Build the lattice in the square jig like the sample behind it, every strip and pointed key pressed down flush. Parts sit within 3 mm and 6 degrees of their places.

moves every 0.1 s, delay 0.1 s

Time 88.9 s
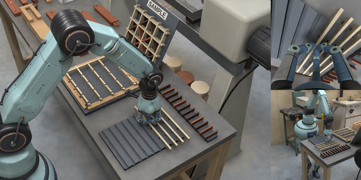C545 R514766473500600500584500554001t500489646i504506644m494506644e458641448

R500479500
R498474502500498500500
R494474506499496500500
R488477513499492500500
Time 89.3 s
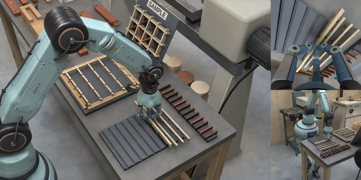C545 R513757473500600500583500555001t500489646i504506644m494506644e454637446

R482483519500488500500
R477490524500485500500
R474496528500483500500
R472499530500481500500
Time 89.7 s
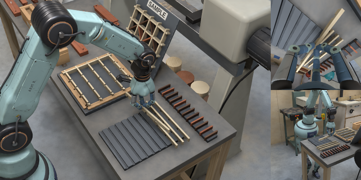C545 R504749482501600500571500571001t500489646i504506644m494506644e445633447

R471501531500481500500
R471501531500481501500
R472500530500481501500
R472500530500481500500
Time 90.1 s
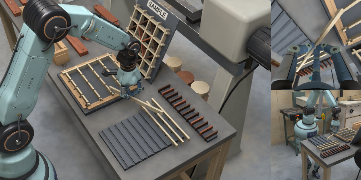C545 R492749496501600499547500588001t500489646i504506644m494506644e441632452

R471500530501480500500
R471500530501481500500
R471500531500481500500
R471500531500481501500
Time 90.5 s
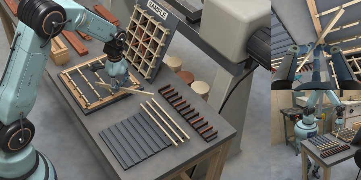C545 R480749508502600500523500597001t500489646i504506644m494506644e438632455

R471500530500481501500
R471500530500481500500
R471500531501480500500
R472500531501481500500
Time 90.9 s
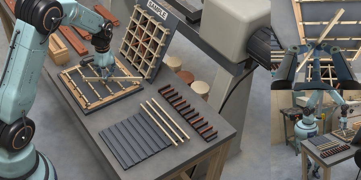C545 R467749521502600499494501600001t500489646i504506644m494506644e434633461

R472500530500481500500
R472500530500481501500
R474501528501482501500
R477501524501485500500
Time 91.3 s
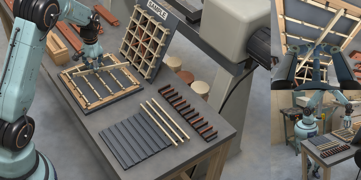C545 R453749536501600500462500592001t500489646i504506644m494506644e430637469

R482501518500488500500
R487504513500492500500
R493509508501495500500
R497512504
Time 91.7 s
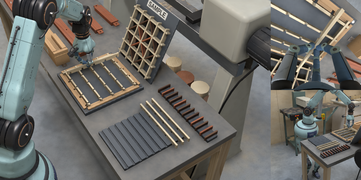C545 R446751543502600501447500585001t500489646i504506644m494506644e428639474

R499514501
R500514500
R500511500
R500506500
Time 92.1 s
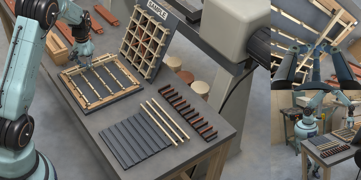C545 R446756544502600501446500584001t500489646i504506644m494506644e429641476

hold
hold
hold
R500501499499499500500
R500503499498498499500
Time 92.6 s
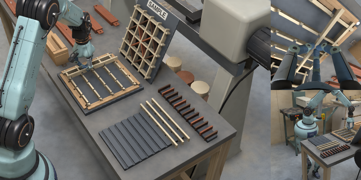C545 R446758544502600501446500584001t500489646i504506644m494506644e429641477

R499504500498498499500
R499505500
R500505500
R500505500
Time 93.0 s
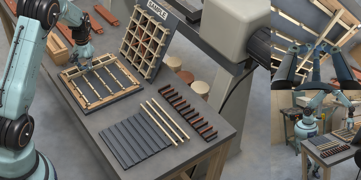C545 R445759544502600499444502583001t500489646i504506644m494506644e429643478

R500506500
R500506500
R500505500
R500505500
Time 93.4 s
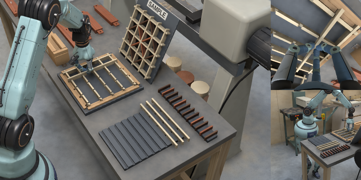C545 R445762544502600499444502583001t500489646i504506644m494506644e429644479

R500505500
R500503500
R500502500
hold
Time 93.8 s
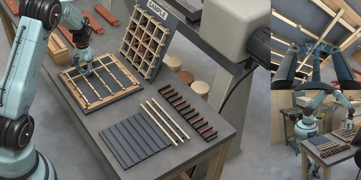C545 R445764544502600499444502583001t500489646i504506644m494506644e430645480

hold
Rt500519488i480486484m520487484
Rt500507497i493495496m507495496
Rt500499500i501500500m499500500
R500500500t500497500i503502500m497502500
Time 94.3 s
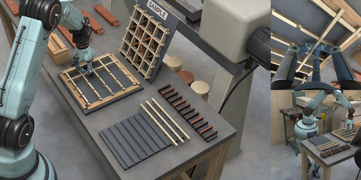C545 R445764544502600499444502583004t500487646i505506644m493506644e430645480

Rt500496500i503502500m497502500
hold
Ri502501500
hold
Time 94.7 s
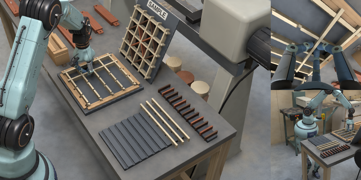C545 R446764544502600499444502583010t500484646i507508644m490508644e430645480

hold
Ri502501500
R500499500t500501499
R500496500
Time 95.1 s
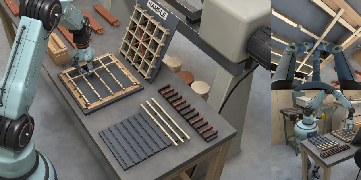C545 R446764544502600499444502583011t500484646i508508643m490508644e430645480

R500493500
R501490499t500499501i503500502m498500501
R503488497500502500500t500498501i505500502m496501501
R508488492499505500500t500498501i505500502m495501502
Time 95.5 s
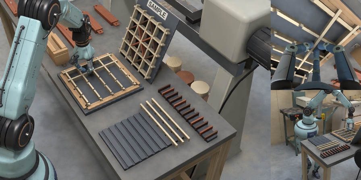C545 R446760543502600499445502583013t500484646i511509644m489508645e429643479

R514488488499508500500
R520492482500512500500t500499500i502500501
R525497477500516500500i502500501m498500500
R528499474500518500500m499500500
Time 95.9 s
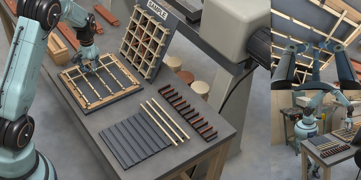C545 R453756537502600499458502591018t500482646i515509646m485509646e431640474

R529499474500518500500
R530500473500518500500
R530500473500518500500
R529500473500518500500
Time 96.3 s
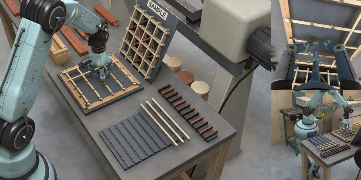C545 R468756524501600498488502599020t500482646i516509647m485509646e437637466

R529500474500518500500
R529500474500518500500
R530500473500518500500
R530500473500518499500
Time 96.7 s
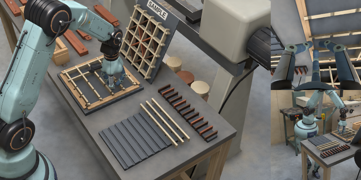C545 R479756514500600499512501599020t500482646i516509647m485509646e440636462

R529500473500518499500
R529499473500518500500
R529499473500518500500
R530500473500519500500
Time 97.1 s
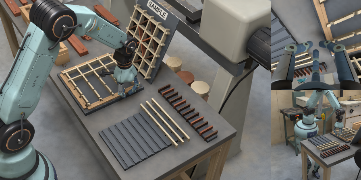C545 R492756502500600499539501592020t500482646i516509647m485509646e445636457

R529501474500518499500
R530500473500518499500
R529500473500518500500
R529502474500518500500
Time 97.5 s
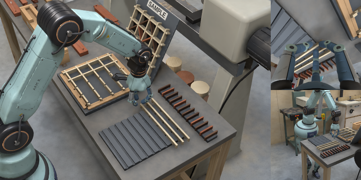C545 R505756490500600500564500577020t500482646i516509647m485509646e450637453

R528503475500517499500
R523505479500514499500
R519507482500512500500
R513508488500508500500
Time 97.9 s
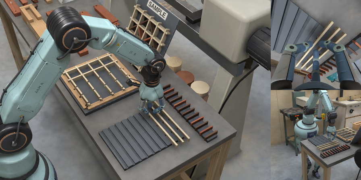C545 R517758480500600500580500560020t500482646i516509647m485509646e456640449

R508508493500505499500
R504506497
R501504499499501500500
hold
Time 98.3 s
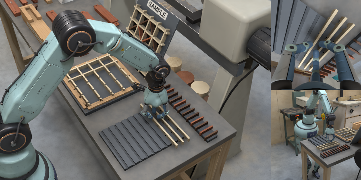C545 R520761477500600500584500554020t500482646i516509647m485509646e459642449

hold
hold
R500503500
R500507500
R500509500
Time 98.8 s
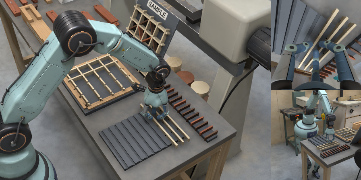C545 R520762477500600500584500554020t500482646i516509647m485509646e460643449

R500510500
R500508500
R500505500
hold
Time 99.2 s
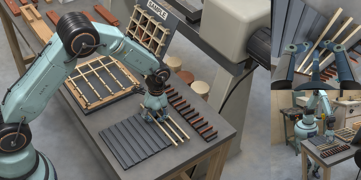C545 R520766477500600500584500554020t500482646i516509647m485509646e461645450

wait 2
Rt500504500i496498500m504498500
hold
Rt500504500i495498500m504498500
Rt500504500i495498500m504498500
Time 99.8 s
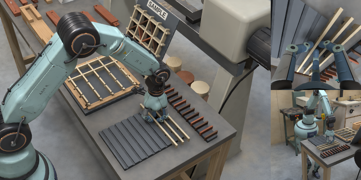C545 R520766477500600500584500554014t500485646i513508647m487508646e462645450

Rt500499500i496497500m504497500
Rt500509495i489493492m511493493
Rt500519488i478486482m521487483
Rt500527483i474483476m526484476
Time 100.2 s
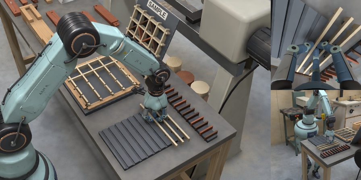C545 R520766477500600500584500554004t500486646i506505644m494505645e462645450

R500498500t500525484i475484477
R500493500m524484478
R500485500
R500478500
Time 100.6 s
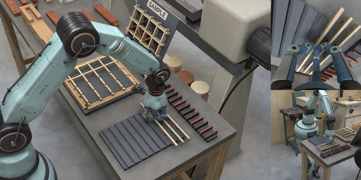C545 R520765477500600500584500554001t500488645i505505643m495505643e461644450

R498475502500498500500
R494474505500496500500
R488477510500492500500
R482483515500488500500
